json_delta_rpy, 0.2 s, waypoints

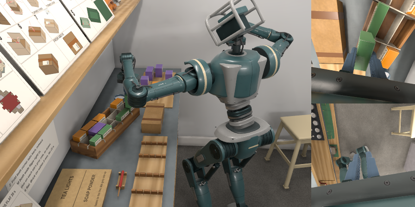R 368 -274 250, 1 -1 -100, -27 -96 1, 15. L 304 478 181, 1 0 -100, 67 74 1, 29. Base. Camera -1084 934 943, 80 -35 -49, -42 -91 -3

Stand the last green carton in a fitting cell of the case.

{"right": {"position": {"x": 0.1, "y": 0.0, "z": -0.1}}, "left": {"position": {"x": -33.8, "y": 50.2, "z": -0.1}, "rotation": {"roll": 0.1, "pitch": 0.4, "yaw": -3.0}, "grip": 0.18}}
